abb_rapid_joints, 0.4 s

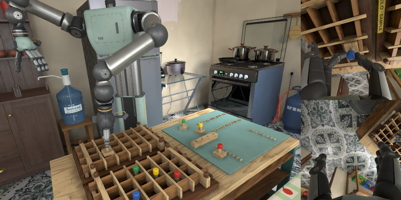R joints 133 45 -128 115 -74 24 63, 485 -270 442, 0 0 -100, 0 100 0, 126, tips 0 -75 145, 23 74 147, 0 74 147, -23 74 147. L joints 76 23 -106 71 -61 -2 -15, 575 135 123, 0 -9 -100, 89 44 -4, 15, tips 0 17 144, 23 -87 141, 0 -16 146, -23 -78 145. Torso joints 927. Base. Camera 1210 511 542, -92 -24 -32, -23 97 -6
T_ROB_R: MoveAbsJ [133.1,45.5,-127.8,114.7,-73.6,24.0,62.9], vmax, fine, tool0;
T_ROB_R: g_MoveTo 126.1;
T_ROB_R: Set_thumb [0.0,-75.3,145.1];
T_ROB_R: Set_index [23.0,73.7,146.7];
T_ROB_R: Set_middle [0.0,73.7,146.7];
T_ROB_R: Set_ring [-23.0,73.7,146.7];
T_ROB_L: MoveAbsJ [76.1,23.2,-106.5,71.3,-61.1,-1.8,-14.9], vmax, fine, tool0;
T_ROB_L: g_MoveTo 14.9;
T_ROB_L: Set_thumb [0.0,17.0,144.3];
T_ROB_L: Set_index [23.0,-87.4,141.1];
T_ROB_L: Set_middle [0.0,-15.6,146.0];
T_ROB_L: Set_ring [-23.0,-78.4,144.9];
Set_torso [927.3];
Set_base [0.0,0.0,0.0];

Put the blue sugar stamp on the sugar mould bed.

T_ROB_R: Set_index [23.0,73.6,146.8];
T_ROB_R: Set_middle [0.0,73.6,146.8];
T_ROB_R: Set_ring [-23.0,73.6,146.8];
T_ROB_L: MoveAbsJ [75.9,18.6,-107.8,64.7,-63.6,0.7,-15.8], vmax, fine, tool0;
T_ROB_L: g_MoveTo 0.2;
T_ROB_L: Set_thumb [0.0,-0.4,136.3];
T_ROB_L: Set_index [23.0,-89.1,140.6];
T_ROB_L: Set_middle [0.0,12.3,131.8];
T_ROB_L: Set_ring [-23.0,-78.0,145.1];
